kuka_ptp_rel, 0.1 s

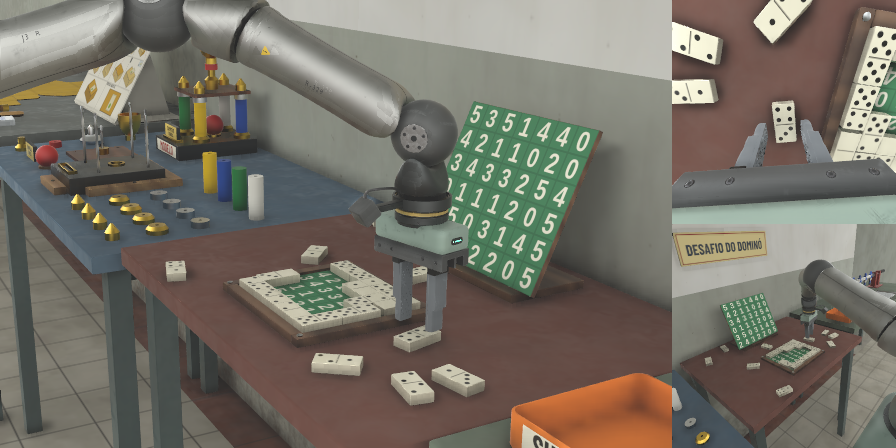R joints 12 68 -42 62 43 65 115, 615 -348 38, -1 0 -100, -23 97 0, 40. Torso joints 501. Base. Camera -4 -1277 475, 46 84 -28, 88 -48 0

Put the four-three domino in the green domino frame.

PTP_REL {A1 0.15, A2 0.56, A3 0.22, A4 -0.20, A5 0.16, A6 -0.40, A7 -0.01}
